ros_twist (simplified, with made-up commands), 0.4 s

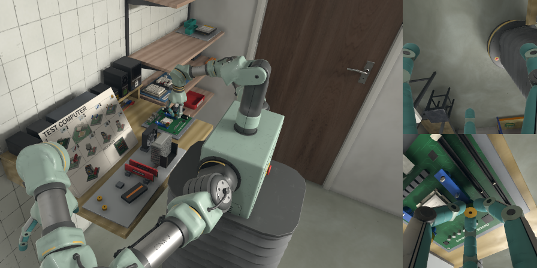R 475 -534 47, 0 1 -100, -94 -35 0, 15, tips 0 -15 146, 16 5 147, -12 8 146. L 329 427 307, 0 0 -100, 30 -95 0, 142, tips 0 82 147, 71 -41 147, -71 -41 147. Base. Camera -89 765 1011, 24 -76 -60, -92 -38 12

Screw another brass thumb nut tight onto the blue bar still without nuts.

right_twist: {linear: {x: 0.000, y: 0.000, z: 0.000}, angular: {x: 0.00, y: 0.00, z: 0.00}}
right_gripper: {position: 0.021}
right_thumb: {thumb_x: 0.000, thumb_y: -0.010, thumb_z: 0.002}
right_index: {index_x: 0.012, index_y: 0.004, index_z: 0.002}
right_middle: {middle_x: -0.011, middle_y: 0.008, middle_z: 0.002}
left_twist: {linear: {x: 0.000, y: 0.000, z: 0.000}, angular: {x: 0.00, y: 0.00, z: 0.00}}
left_gripper: {position: 0.142}
left_thumb: {thumb_x: 0.000, thumb_y: 0.000, thumb_z: 0.000}
left_index: {index_x: 0.000, index_y: 0.000, index_z: 0.000}
left_middle: {middle_x: 0.000, middle_y: 0.000, middle_z: 0.000}
cmd_vel: {linear: {x: 0.000, y: 0.000}, angular: {z: 0.000}}
